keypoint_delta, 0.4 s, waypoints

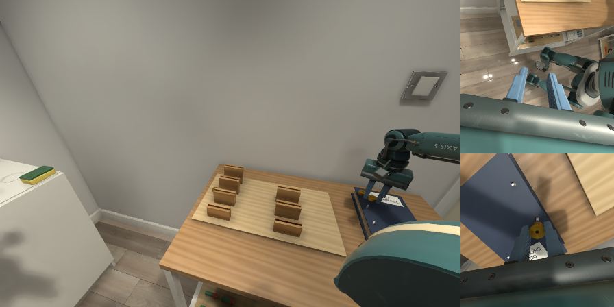R 476 414 432, 1 100 -1, -77 1 64, 23. L -359 150 135, 52 83 22, 71 -27 -65, 32. Base. Head -28 30. Camera 1282, 0 50 87, 100 0 0

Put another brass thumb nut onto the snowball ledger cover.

R498518497482500516518500488 L500499501500501498500501498 B500500500 E503500
